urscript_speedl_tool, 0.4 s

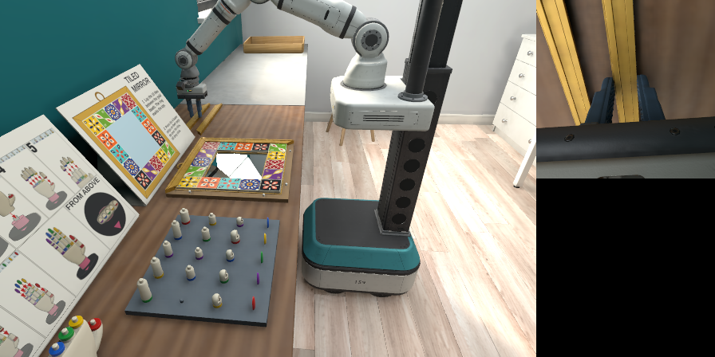R -313 481 1288, 1 100 0, -99 1 13, 24. Base. Camera 502, -1 53 85, 100 3 0

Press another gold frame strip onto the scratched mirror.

speedl(in_tool([-0.006, -0.097, -0.106, 0.00, 0.00, 0.00]), a=5)
rq_move(224)
set_base([0.000, 0.000, 0.000])
